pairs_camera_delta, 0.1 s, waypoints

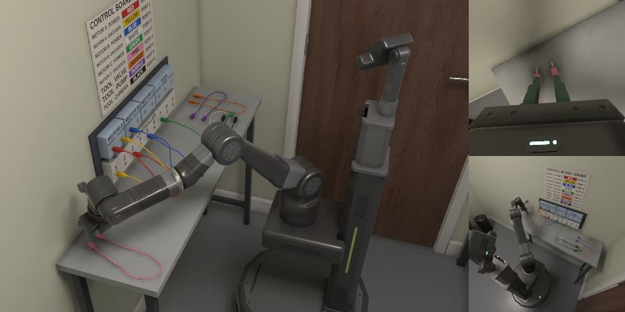R -428 237 1541, -28 61 74, 63 -46 63, 25. Base. Camera 1177, 1 -80 -60

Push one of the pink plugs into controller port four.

position x=+29 y=-10 z=+6 rotation rx=+5.8 ry=-14.3 rz=-0.1 | base forward=+0 left=+0 turn_left=+0.0
